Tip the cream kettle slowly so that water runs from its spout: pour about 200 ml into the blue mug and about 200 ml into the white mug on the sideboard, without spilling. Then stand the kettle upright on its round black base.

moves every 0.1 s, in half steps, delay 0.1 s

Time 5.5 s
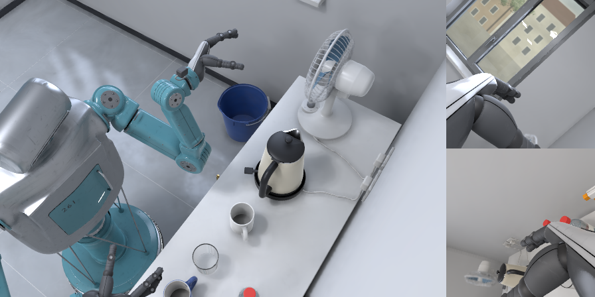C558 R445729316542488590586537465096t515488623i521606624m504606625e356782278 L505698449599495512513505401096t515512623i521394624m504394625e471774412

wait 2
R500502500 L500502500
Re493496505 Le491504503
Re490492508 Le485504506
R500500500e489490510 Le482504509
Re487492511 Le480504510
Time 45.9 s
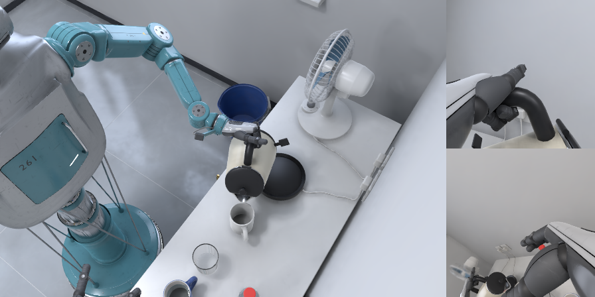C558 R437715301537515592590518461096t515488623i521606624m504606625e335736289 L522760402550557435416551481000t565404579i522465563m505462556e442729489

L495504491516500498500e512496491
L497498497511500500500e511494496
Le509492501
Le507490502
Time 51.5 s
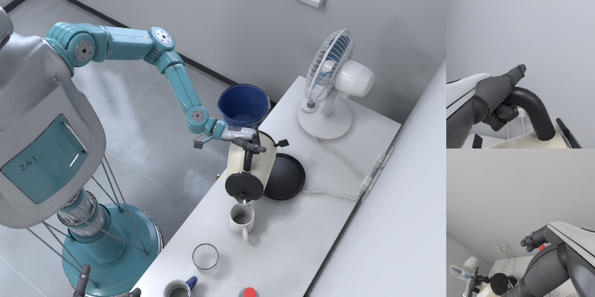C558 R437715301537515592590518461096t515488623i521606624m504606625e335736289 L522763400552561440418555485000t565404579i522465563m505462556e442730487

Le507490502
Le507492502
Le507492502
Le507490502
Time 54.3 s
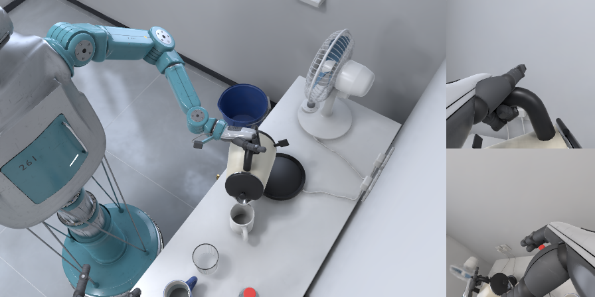C558 R437715301537515592590518461096t515488623i521606624m504606625e335736289 L522763400552561440418555485000t565404579i522465563m505462556e443730487

Le507492502
Le507490502
Le507490502
Le507492502
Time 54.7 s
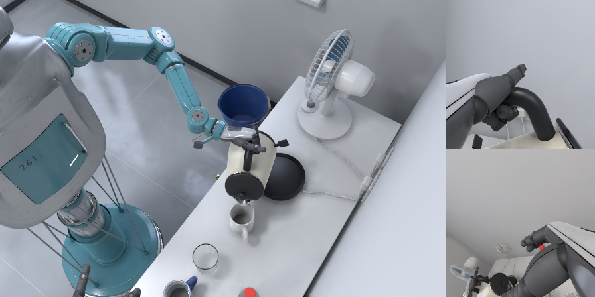C558 R437715301537515592590518461096t515488623i521606624m504606625e335736289 L522763400552561440418555485000t565404579i522465563m505462556e443730487

Le507492502
Le507490502
Le507490502
Le507492502
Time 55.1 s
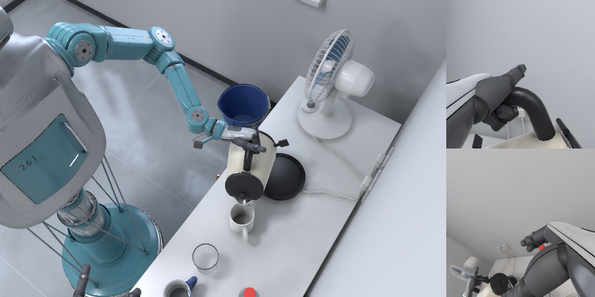C558 R437715301537515592590518461096t515488623i521606624m504606625e335736289 L522763400552561440418555485000t565404579i522465563m505462556e442730487

Le507492502
Le507490502
Le507490502
Le507490502
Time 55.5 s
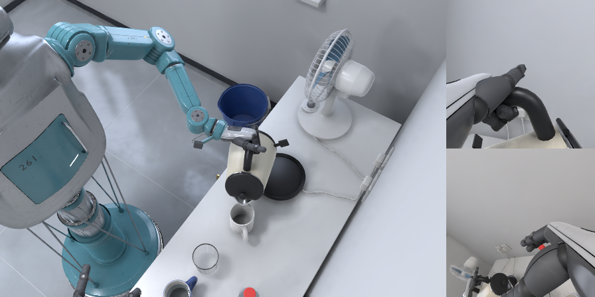C558 R437715301537515592590518461096t515488623i521606624m504606625e335736289 L522763400552561440418555485000t565404579i522465563m505462556e442730487

Le507492502
Le507492502
Le508490504
Le509490501
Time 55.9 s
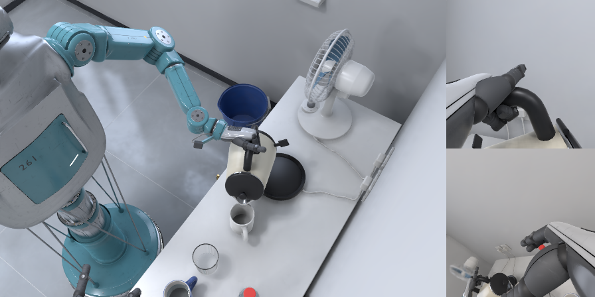C558 R437715301537515592590518461096t515488623i521606624m504606625e335736289 L522763400552561440418555485000t565404579i522465563m505462556e442730487

Le507490502
Le507492502
Le507492502
Le507490502
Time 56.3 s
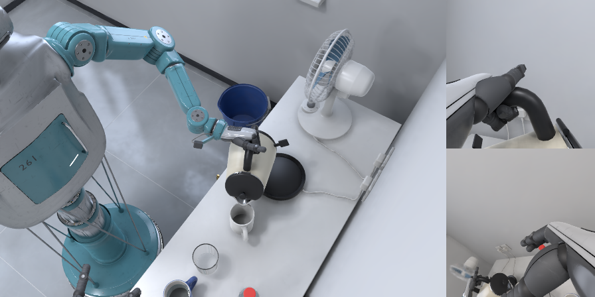C558 R437715301537515592590518461096t515488623i521606624m504606625e335736289 L522763400552561440418555485000t565404579i522465563m505462556e443730487

Le507490502
Le507492502
Le507492502
Le507490502
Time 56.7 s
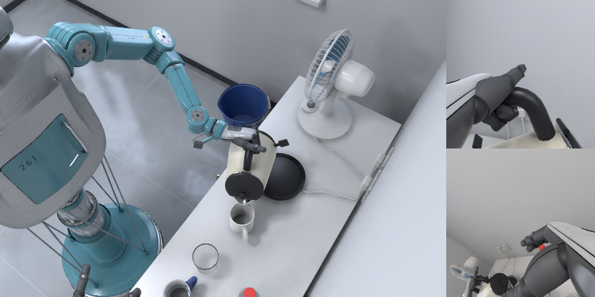C558 R437715301537515592590518461096t515488623i521606624m504606625e335736289 L522763400552561440418555485000t565404579i522465563m505462556e443730487

Le507490502
Le507492502
Le507492502
Le507490502
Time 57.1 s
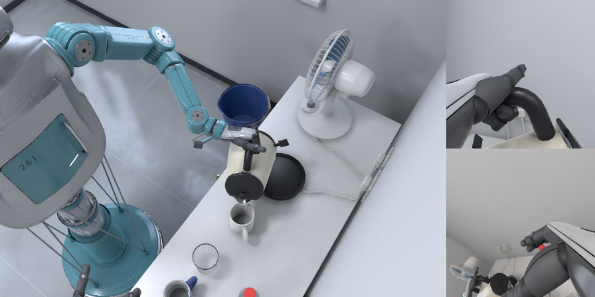C558 R437715301537515592590518461096t515488623i521606624m504606625e335736289 L522763400552561440418555485000t565404579i522465563m505462556e442730487

Le507490502
Le507490502
Le507492502
Le507492502
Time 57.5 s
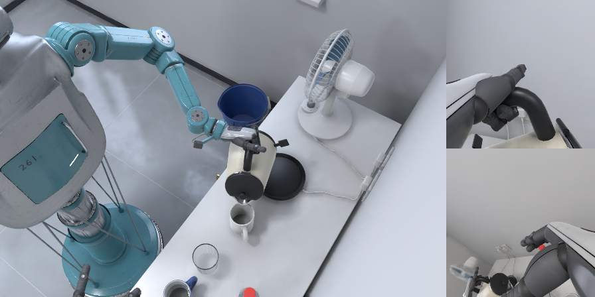C558 R437715301537515592590518461096t515488623i521606624m504606625e335736289 L522763400552561440418555485000t565404579i522465563m505462556e442730487

Le507490502
L497492499e509490501
L496492495511502500500e512492498
L497492492512502498500e512492498
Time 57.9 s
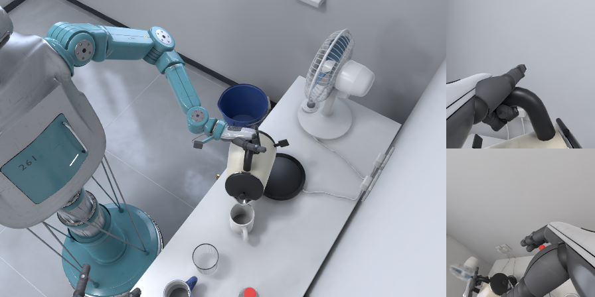C558 R437715301537515592590518461096t515488623i521606624m504606625e335735289 L522763400552561440418555485000t565404579i522465563m505462556e443730486

L498490494e511492496
L498492494508502499500e509492497
L496492495e510492498
L497492497509500501500e510492498
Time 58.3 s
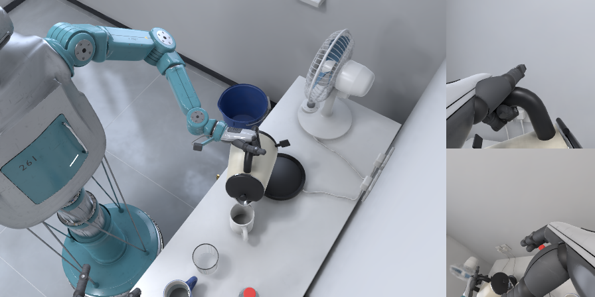C558 R437715301537515592590518461096t515488623i521606624m504606625e335736289 L522762398552562442419557488000t565404579i522465563m505462556e443730485

L497490499509500501500e508490499
L497490499e508490499
L496492500508500499500e509490501
L496494500e511490500
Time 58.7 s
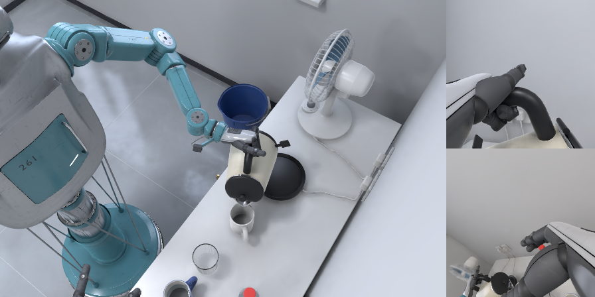C558 R437715301537515592590518461096t515488623i521606624m504606625e335735289 L522762397552563443419557489000t565404579i522465563m505462556e444730485

L497492499509500501500e511490500
L497490499509500501500e508490499
Le508492499
L497490497508500499500e508492499
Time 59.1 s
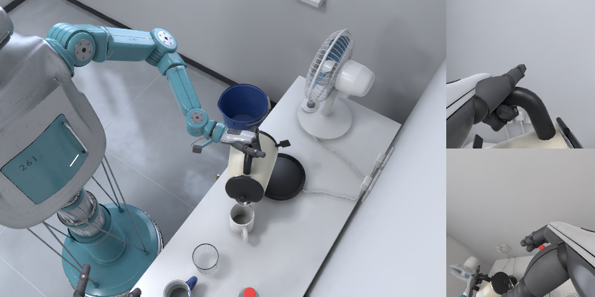C558 R437715301537515592590518461096t515488623i521606624m504606625e335736289 L521761396553564444419558491000t565404579i522465563m505462556e444730485

Le510492498
L497492497509500501500e508490499
L496492500509500501500e509490501
L496490500509500501500e509490501
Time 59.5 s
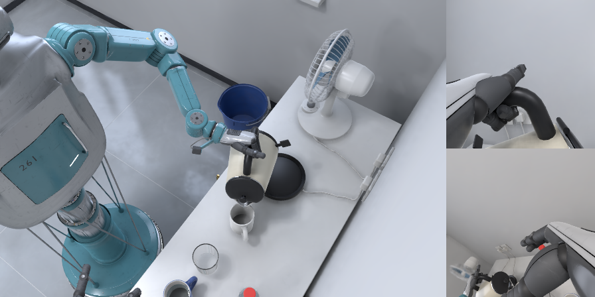C558 R437715301537515592590518461096t515488623i521606624m504606625e335736289 L521761396553565446420559492000t565404579i522465563m505462556e445730484

L496492500509500501500e508490499
L497492499e508492499
L497492499509500501500e508492499
L497492497e508492499
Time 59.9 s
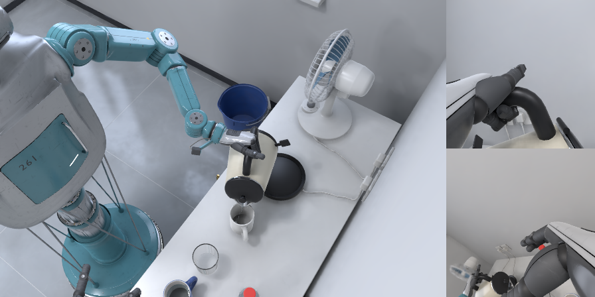C558 R437715301537515592590518461096t515488623i521606624m504606625e335736289 L521761395553566447420559493000t565404579i522465563m505462556e445730484

L497490497508500499500e508490499
L496494500509500501500e508492499
L496494500509500501500e508492499
L497492499509500501500e508492499
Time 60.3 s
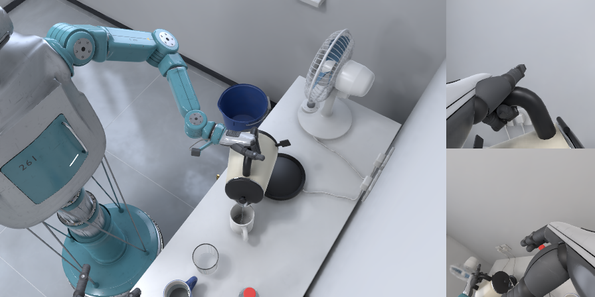C558 R437715301537515592590518461096t515488623i521606624m504606625e335736289 L521760394554567448420560494000t565404579i522465563m505462556e446730483

L497490499e508492499
L497490499508500499500e508492499
L497492497510500498500e508492499
L497492497e508492499
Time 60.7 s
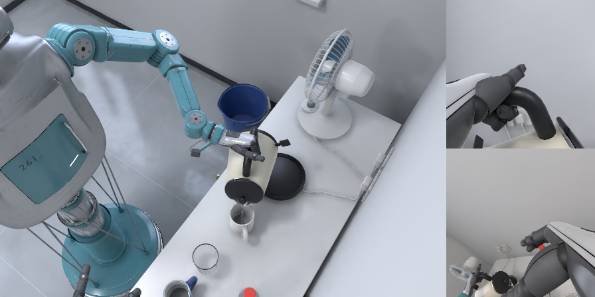C558 R437715301537515592590518461096t515488623i521606624m504606625e335736289 L521760394554567449420560495000t565404579i522465563m505462556e446730483

L495492498509502501500e508492499
L496492500e508492499
L497492499509500501500e508492499
L497492499e508492497
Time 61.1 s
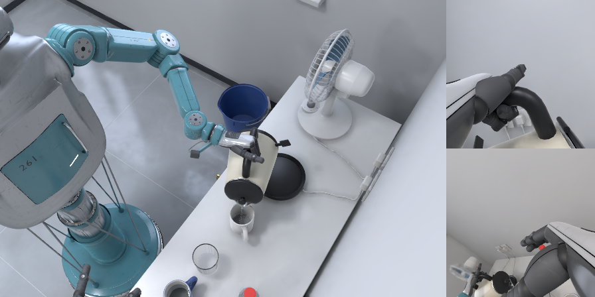C558 R437715301537515592590518461096t515488623i521606624m504606625e335736289 L521760393554568451421561497000t565404579i522465563m505462556e447730482

L495492498509500501500e508492497
L495492498509500501500e508492497
L497492497509500501500e508492499
L497492499510500498500e508492499
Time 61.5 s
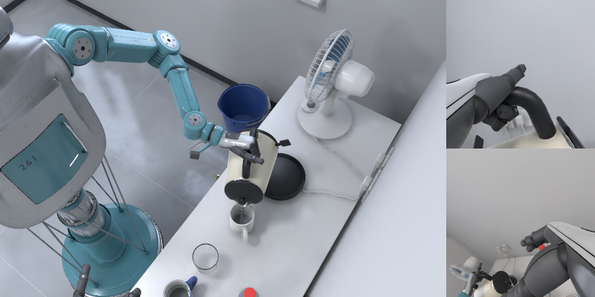C558 R437715301537515592590518461096t515488623i521606624m504606625e335736289 L520759392554569452421561498000t565404579i522465563m505462556e447730482

L497492499e508494499
L497492499509500501500e508494497
L497492497509500501500e508492497
L495492498509500501500e508492497
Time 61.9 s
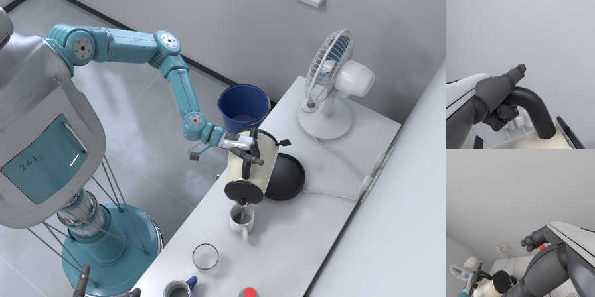C558 R437715301537515592590518461096t515488623i521606624m504606625e335736289 L520759392555570454421562499000t565404579i522465563m505462556e448730481

L496492500509500501500e508494497
L497492497509500501500e508494497
Le508494497
L497492497508500499500e508494497
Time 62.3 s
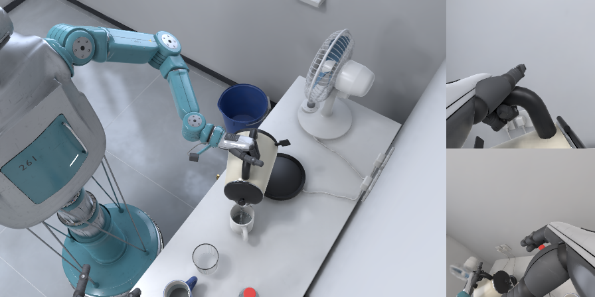C558 R437715301537515592590518461096t515488623i521606624m504606625e335736289 L520759391555571455421562501000t565404579i522465563m505462556e448730481

L495494498508500499500e508494497
L495492498509500501500e508492497
L497492499509500501500e508494497
L497492499509500501500e506494498
